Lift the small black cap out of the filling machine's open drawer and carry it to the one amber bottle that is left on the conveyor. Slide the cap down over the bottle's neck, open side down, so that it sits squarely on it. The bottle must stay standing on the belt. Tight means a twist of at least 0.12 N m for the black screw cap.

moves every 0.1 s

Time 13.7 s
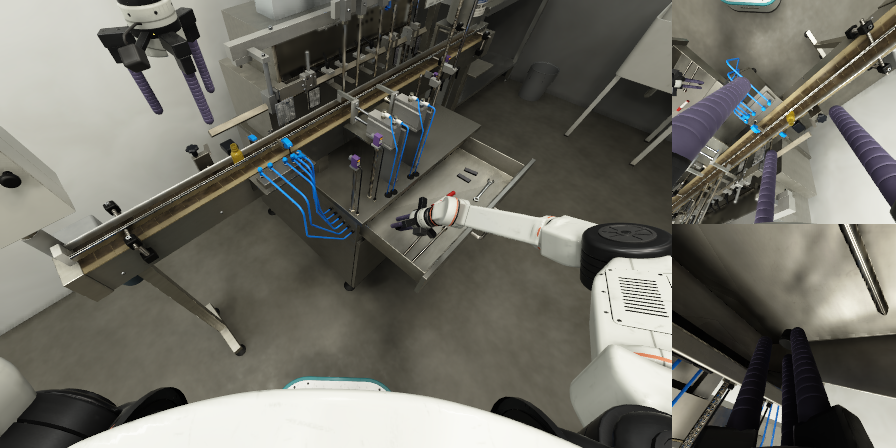C556 R553711396451579536564561453028e616602302 L430577368500600500404500473100e390506278

R491449486 L478516499501482500500e493504499
R487448487 L479515499500483500488e494505500
R484448487 L479516499500483500500e496503501
R483449488 L479516499500483500489e497502500
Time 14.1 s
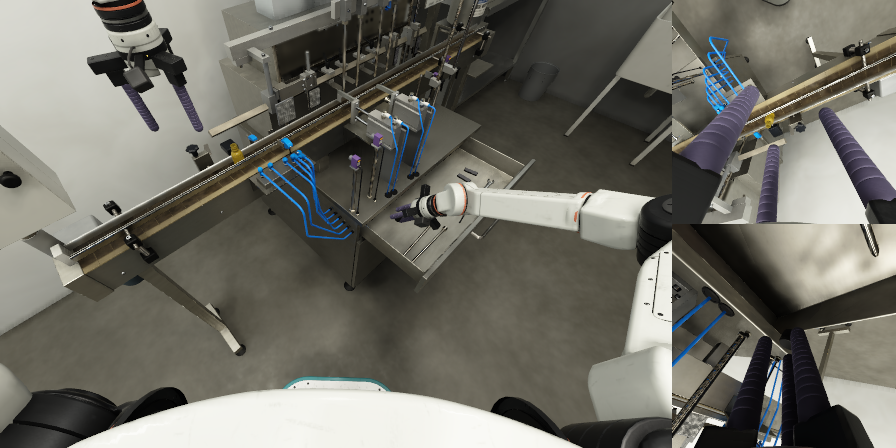C556 R548689390451579536564561453028e623582301 L420585368500600500415500448076e387507276

R482449489 L479515499500483500500e497503501
R481450490 L479515499500482501488e498503501
R479450490500499500500 L479515499500482501500
R477450491 L480515499500483500489
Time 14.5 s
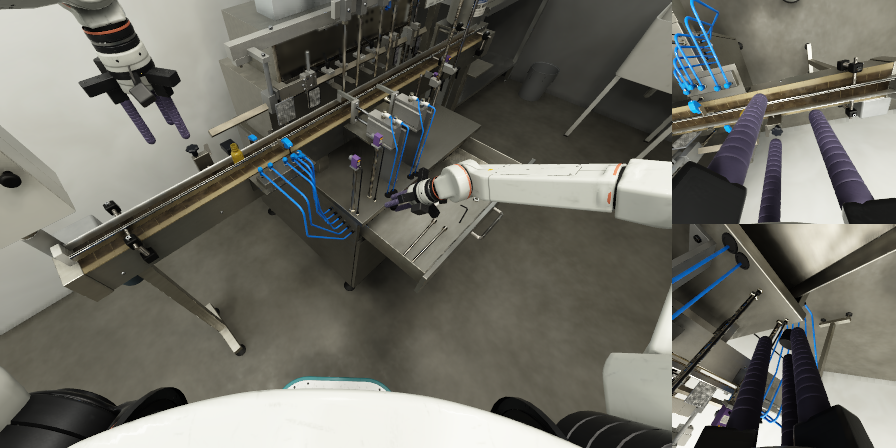C556 R539667386451579536564561454028e625565300 L411592368500600499432500427053e385507275

R476450492501499501500 L480515499501483500500
R475452492501499502500 L479516499501483500488
R473454492e494476499 L479515499500483500500e497504504
R470454493501500502500e490475502 L480515500500482500500e498504505
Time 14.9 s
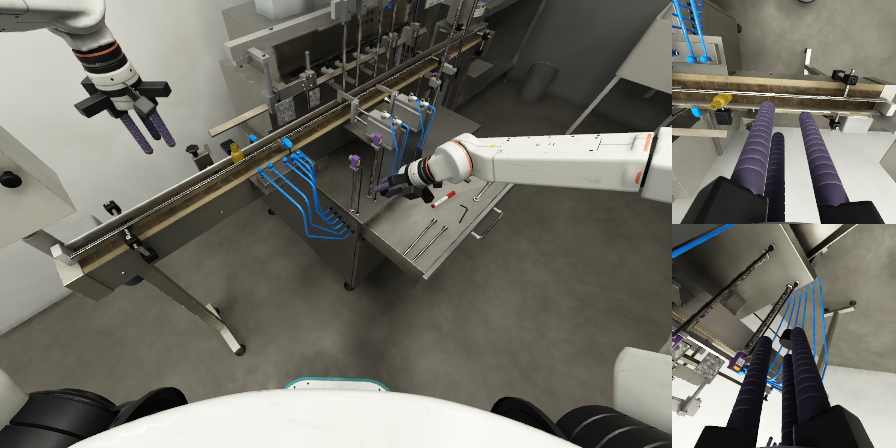C556 R528646383449578537563563455028e624553298 L402599368500600500453500412036e384508275

R467457496501499502500e487477504 L482514500500482500500e501502505
R465460497501499502500e484480507 L485511499500483501500e503501504
R462463499 L490507499501483501500
R459466501501500502500 L494504499501483500500
